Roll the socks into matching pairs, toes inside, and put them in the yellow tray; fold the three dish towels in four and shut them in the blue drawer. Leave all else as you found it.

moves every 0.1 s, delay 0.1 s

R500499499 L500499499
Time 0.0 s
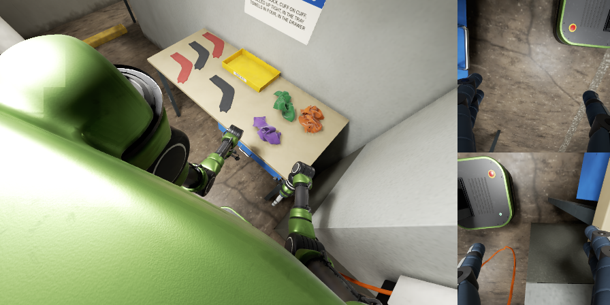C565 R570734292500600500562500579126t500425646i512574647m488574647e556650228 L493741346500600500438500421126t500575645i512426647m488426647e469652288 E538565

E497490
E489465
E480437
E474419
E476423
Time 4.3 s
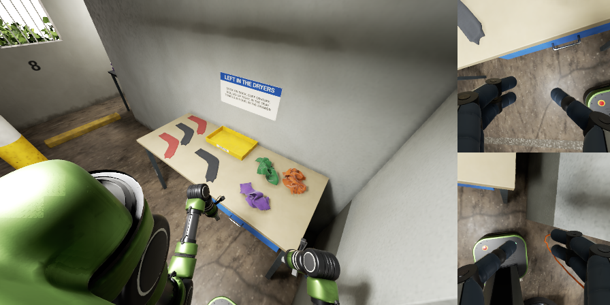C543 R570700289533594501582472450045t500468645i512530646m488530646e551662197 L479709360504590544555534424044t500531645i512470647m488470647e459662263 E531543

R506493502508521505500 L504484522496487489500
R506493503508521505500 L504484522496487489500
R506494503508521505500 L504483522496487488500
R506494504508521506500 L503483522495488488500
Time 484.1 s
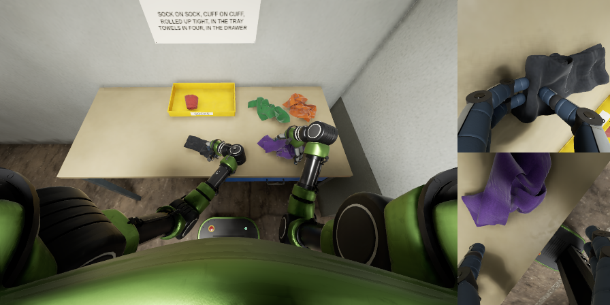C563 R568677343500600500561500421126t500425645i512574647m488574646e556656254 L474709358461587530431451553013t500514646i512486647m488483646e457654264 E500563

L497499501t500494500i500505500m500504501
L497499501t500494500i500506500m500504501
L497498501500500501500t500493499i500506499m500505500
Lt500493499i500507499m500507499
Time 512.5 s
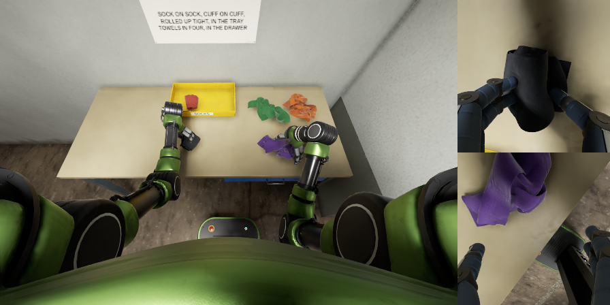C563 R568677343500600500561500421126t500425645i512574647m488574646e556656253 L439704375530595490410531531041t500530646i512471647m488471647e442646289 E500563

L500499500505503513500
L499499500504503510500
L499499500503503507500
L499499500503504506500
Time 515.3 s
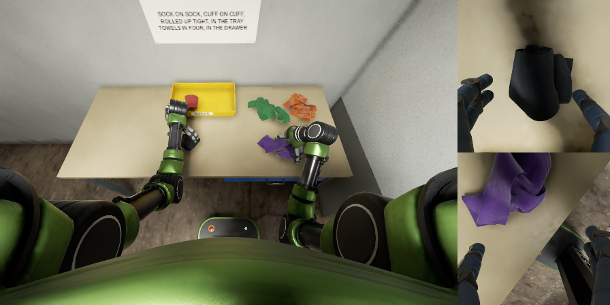C563 R568677343500600500561500421126t500425645i512574647m488574646e556656253 L441699375521597490412524541105t500562646i512439647m488439647e444647287 E500563

L503499497
L503499497501500502500
L503499497
L504499498501500502500
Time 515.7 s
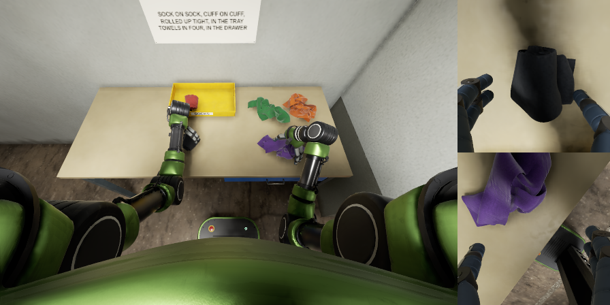C563 R568677343500600500561500421126t500425645i512574647m488574646e556656253 L442699375519598491411521541105t500562646i512439647m488439647e445648286 E500563

L504501498502500503500
L504502498503500505500
L504504497503500506500
L504504497503500507500
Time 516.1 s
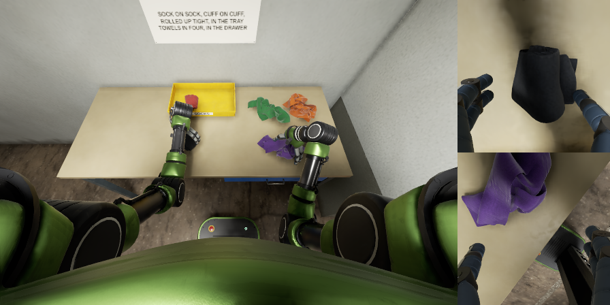C563 R568677343500600500561500421126t500425645i512574647m488574646e556656253 L443700374516598493411518541105t500562646i512439647m488439647e446648285 E500563

L505505496504500508500
L505504497504500508500
L505504497504500507500
L504503497503500507500
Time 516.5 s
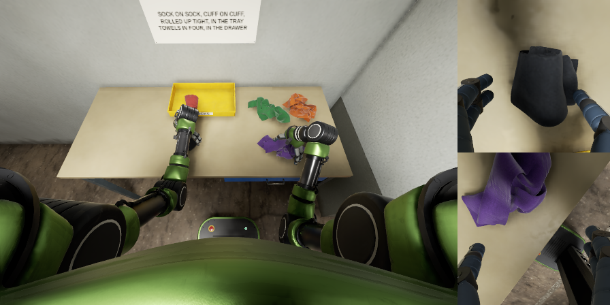C563 R568677343500600500561500421126t500425645i512574647m488574646e556656253 L444701374508600496409509542105t500562646i512439647m488439647e447649283 E500563

L503503497
hold
L501501499501500501500
hold
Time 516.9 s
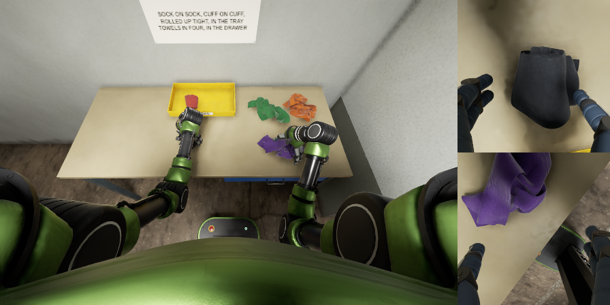C563 R568677343500600500561500421126t500425645i512574647m488574646e556656253 L445702373503600498409503542105t500562646i512439647m488439647e448650281 E500563

hold
hold
L499501499501500501500
L500503499501500503500
L500506500502500504500
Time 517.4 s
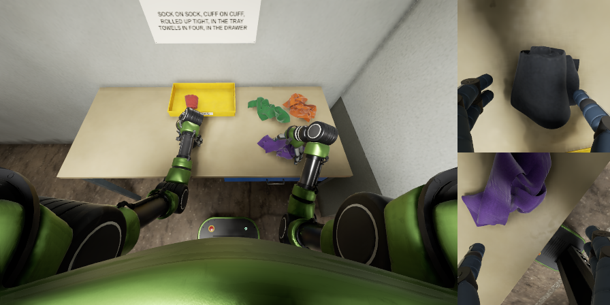C563 R568677343500600500561500421126t500425645i512574647m488574646e556656253 L445703373502600499409502542105t500562646i512439647m488439647e448650281 E500563

L500508500503500506500
L500510501503500507500
L500511500503501507500
L501510501503500506500
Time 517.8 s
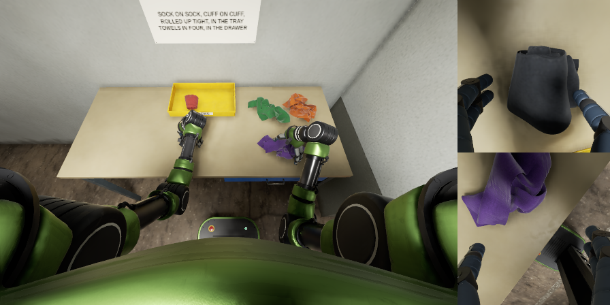C563 R568677343500600500561500421126t500425645i512574647m488574646e556656253 L445706374495600502409495542105t500562646i512439647m488439647e449650280 E500563

L500508500503500505500
L500505500
hold
hold
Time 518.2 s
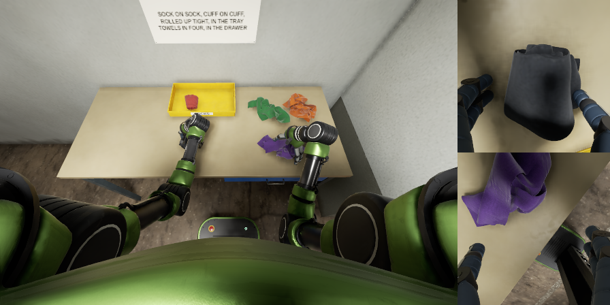C563 R568677343500600500561500421126t500425645i512574647m488574646e556656253 L445708374491599504410490542105t500562646i512439647m488439647e450650279 E500563

hold
hold
Lt500493500i500508500m500508500
L500499499500500501500t500489500i500512500m500512500
Lt500489500i500512500m500512500
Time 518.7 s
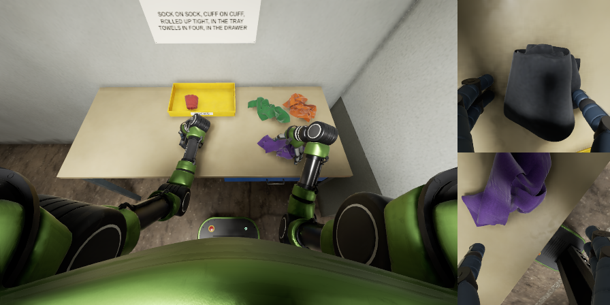C563 R568677343500600500561500421126t500425645i512574647m488574646e556656253 L445708374491599505410490542099t500559646i512443647m488442647e450650279 E500563

L500499499501500502500t500489500i500512500m500512500
L500499499501500502500t500489500i500512500m500512500
L500499499501500502500t500489500i500512500m500512500
L500499499501500502500t500489500i500512500m500512500
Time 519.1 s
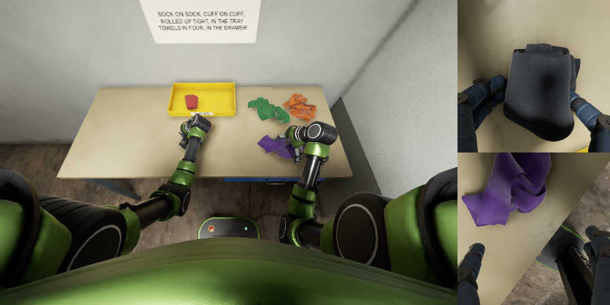C563 R568677343500600500561500421126t500425645i512574647m488574646e556656253 L445708374489599505410488542071t500545646i512457647m488457647e450650279 E500563

Lt500489500i500512500m500512500
L500499499501500502500t500488500i500512500m500512500
Lt500487500i500512500m500512500
Lt500487500i500512500m500512500
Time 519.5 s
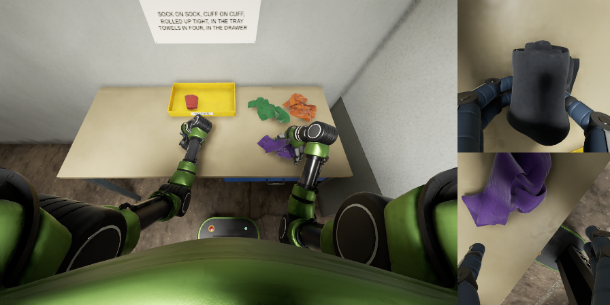C563 R568677343500600500561500421126t500425645i512574647m488574646e556656253 L445708374487599506410486541044t500532646i512471647m488471647e451650279 E500563

L500500499501500501500t500494498i500505499m500505499
L500500499501500502500t500485495i500512497m500512497
Lt500477491i500518494m500518494
L500500499501500502500t500477491i500519494m500518494
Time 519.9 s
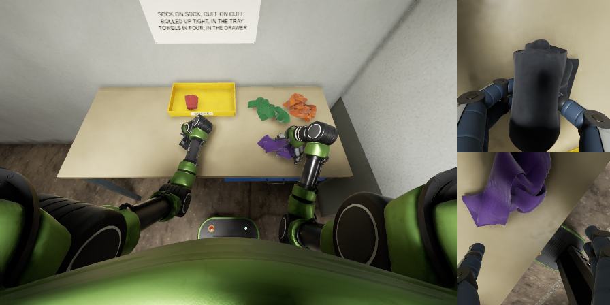C563 R568677343500600500561500421126t500425645i512574647m488574646e556656253 L445708374485599507410484541021t500519644i512481646m488481645e451650279 E500563

Lt500484493
L500499498501500502500t500488496i500511497m500511497
Lt500492498i500508498m500508498
L499499499501500502500t500494499i500506499m500506499
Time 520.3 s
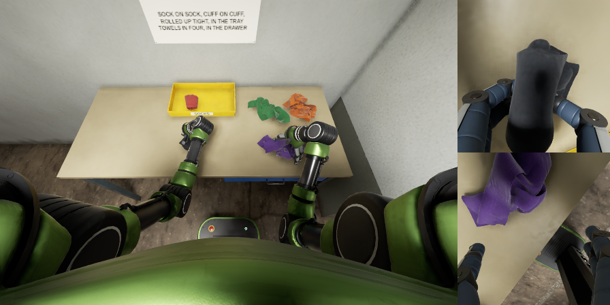C563 R568677343500600500561500421126t500425645i512574647m488574646e556656253 L445708374484598508411482541014t500515643i512484645m488484645e451650278 E500563

L499500499t500496499i500505499m500505499
L500500499501500502500t500497499i500504499m500503499
L500500499t500498500i500503499m500502500
L500500499501500502500t500499500i500502499
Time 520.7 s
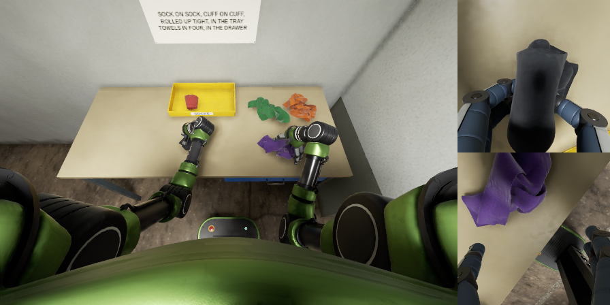C563 R568677343500600500561500421126t500425645i512574647m488574646e556656253 L445708374482598508411480541016t500517644i512483646m488483646e451651278 E500563

Lt500500501i500501500m500501500
L500500499501500502500m500501500
Li500501500
Lt500499500
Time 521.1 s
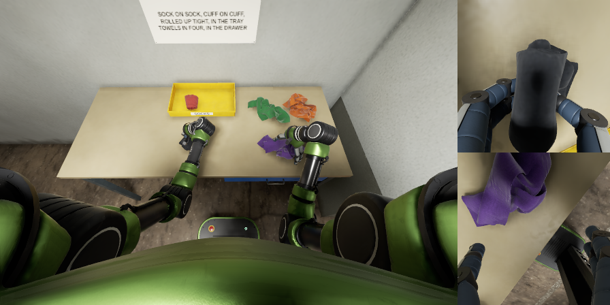C563 R568677343500600500561500421126t500425645i512574647m488574646e556656254 L445708374480597509412478541020t500519646i512482647m488483646e451651278 E500563

L500501499501500501500m500501500
L500501499501500502500
hold
L500501499501500502500
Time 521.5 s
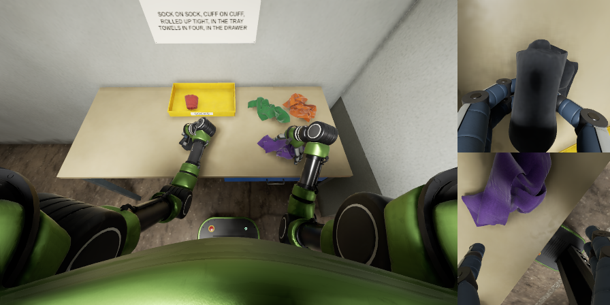C563 R568677343500600500561500421126t500425645i512574647m488574646e556656254 L445708374478597510412476541020t500520646i512482647m488483647e452651278 E500563

hold
hold
hold
hold
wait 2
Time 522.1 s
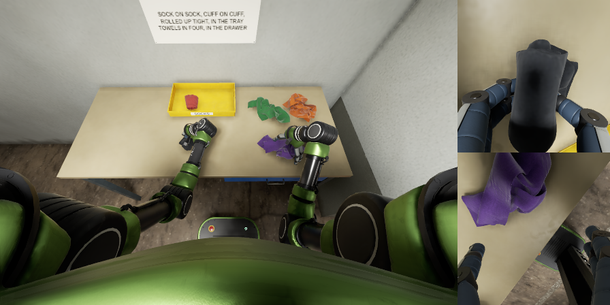C563 R568677343500600500561500421126t500425645i512574647m488574646e556656254 L445708374477597511412475540020t500520646i512482647m488483647e452651278 E500563

hold
Lt500499500
hold
L499496499
L499490499
L499482499
L500474499
L500469500500499499500
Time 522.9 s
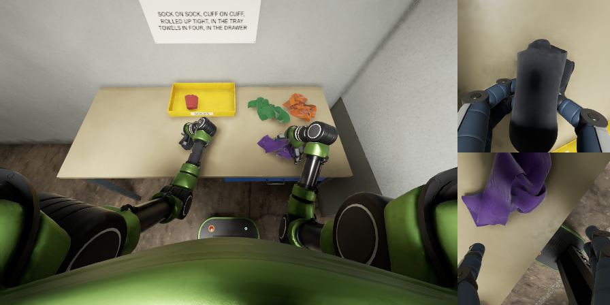C563 R568677343500600500561500421126t500425645i512574647m488574646e556656253 L445706374477597511412475540021t500520646i512482647m488482647e452651277 E500563

L500467500499496496500
L499467502499494493500
L497468504499491490500
L497470507498490488500
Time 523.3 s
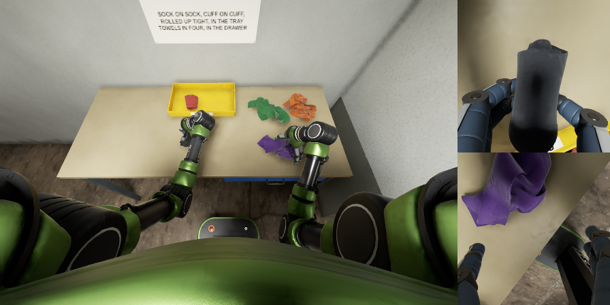C563 R568677343500600500561500421126t500425645i512574647m488574646e556656254 L445696375481598509410479537021t500520646i512482647m488482647e452650278 E500563

L496471509498489487500
L496472512498489486500
L496474513498489486500
L496475514498489486500
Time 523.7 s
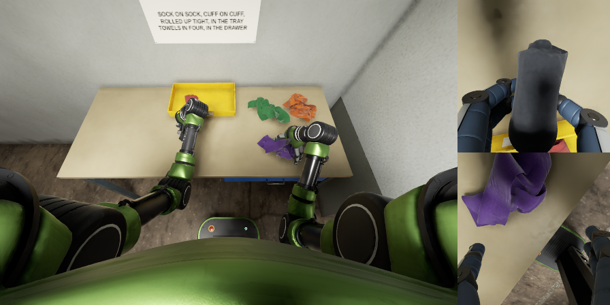C563 R568677343500600500561500421126t500425645i512574647m488574646e556656253 L444687377494600506404492527021t500520646i512482647m488483647e451648284 E500563

L495476515498489486500
L495477518499489486500
L495478520500490485500
L495479524501491485500
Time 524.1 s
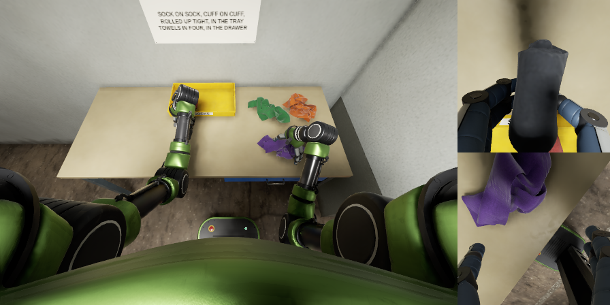C563 R568677343500600500561500421126t500425645i512574647m488574646e556656253 L443680383508600504401507515021t500520646i512482647m488483647e449644292 E500563

L495479527502491485500
L495481530502491485500
L496483531502492486500
L496485528501493487500
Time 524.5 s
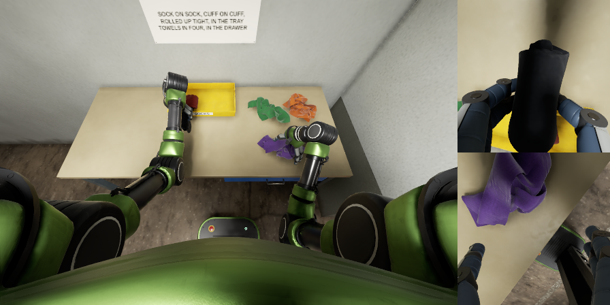C563 R568677343500600500561500421126t500425645i512574647m488574646e556656253 L442674391523597507403523506020t500520646i512482647m488483647e445639301 E500563

L497488524501494490500
L497491516501496493500
L499495509501497496500
hold
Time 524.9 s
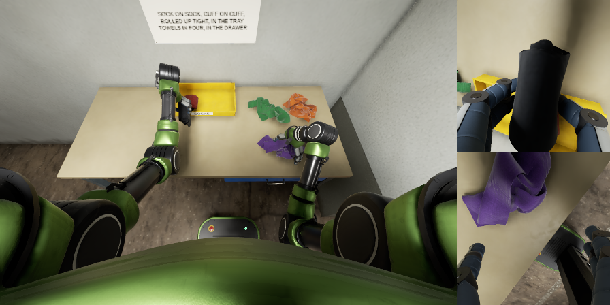C563 R568677343500600500561500421126t500425645i512574647m488574646e556656253 L442671399533594510406533500020t500520646i512482647m488483647e442633308 E500563

hold
hold
hold
B501500500
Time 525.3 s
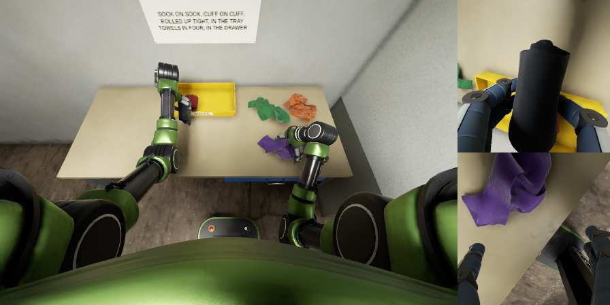C563 R568677343500600500561500421126t500425645i512574647m488574646e556656253 L442671399534593511406534500020t500520646i512482647m488483647e442632309 E500563

B507497500
B517492500
B528486501
L502501503 B538481501
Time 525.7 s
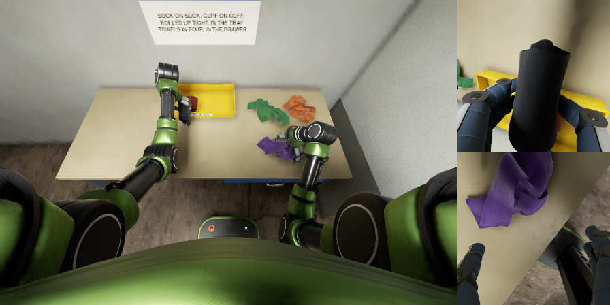C563 R569676345500600500561500421126t500425645i512574647m488574646e557656255 L443670402534593511406534500020t500520646i512482647m488483647e443632311 E500563

B546477501
B551475501
B552475502
B551476502
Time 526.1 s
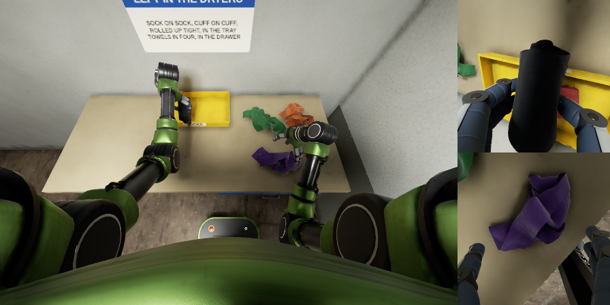C563 R568677345500600500560500420126t500425645i512574647m488574646e554656252 L442671403534594510406534500020t500520646i512482647m488483647e440632309 E500563

B546477501
B540481501
B530485501
B520491500
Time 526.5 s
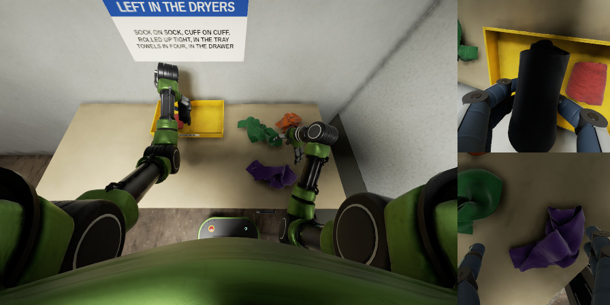C563 R570676342500600500561500421126t500425645i512574647m488574646e557655250 L443670399534594511406534500020t500520646i512482647m488483647e443631306 E500563

B508495500
hold
hold
hold
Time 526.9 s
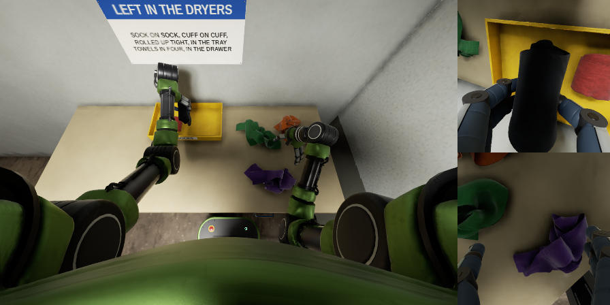C563 R569672345500600500560500420126t500425645i512574647m488574646e556652255 L443666403534594510406534501020t500520646i512482647m488483647e443628313 E500563

hold
hold
hold
hold
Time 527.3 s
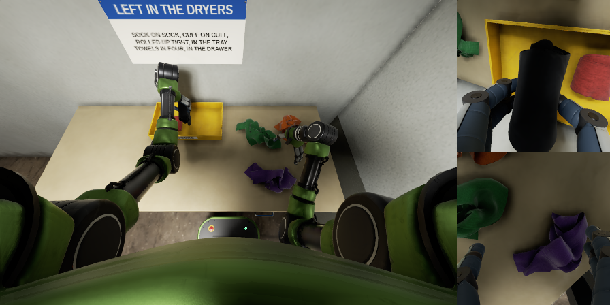C563 R570676340500600500560500420126t500425645i512574647m488574646e558655251 L445670398534594510406534501020t500520646i512482647m488483647e444631308 E500563

hold
hold
hold
hold
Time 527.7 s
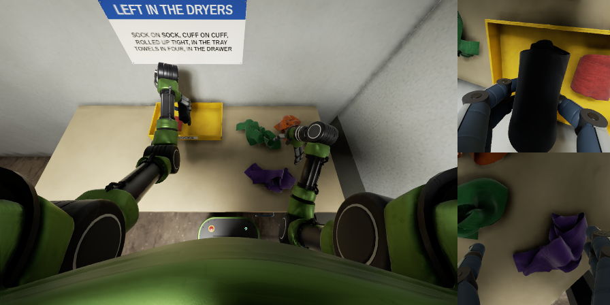C563 R570676340500600500560500420126t500425645i512574647m488574646e558655250 L444670398534593510406534501020t500520646i512482647m488483647e444631307 E500563

hold
hold
hold
hold
hold
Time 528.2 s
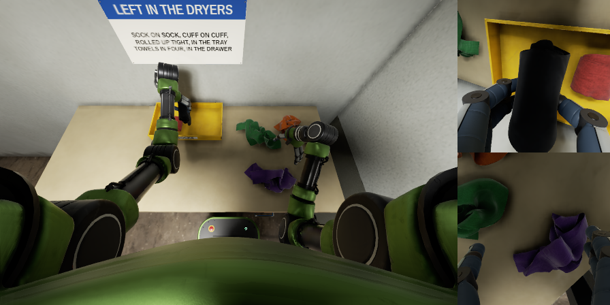C563 R570676340500600500560500420126t500425645i512574647m488574646e558655250 L444670398534593510406534501020t500520646i512482647m488483647e444631307 E500563

hold
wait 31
L500504501
L499510503
L499518506
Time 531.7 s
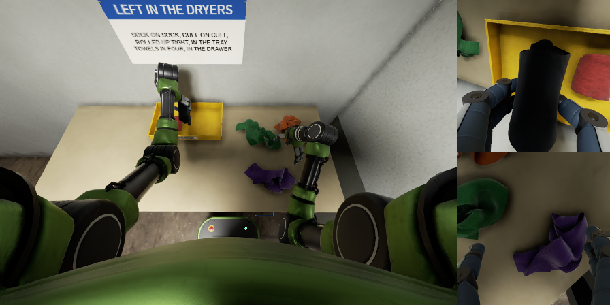C563 R570676340500600500560500420126t500425645i512574647m488574646e558655250 L444670398534593510406534501020t500520646i512482647m488483647e444631307 E500563

L499524509
L499528510
L499529510500501500500
L500528507
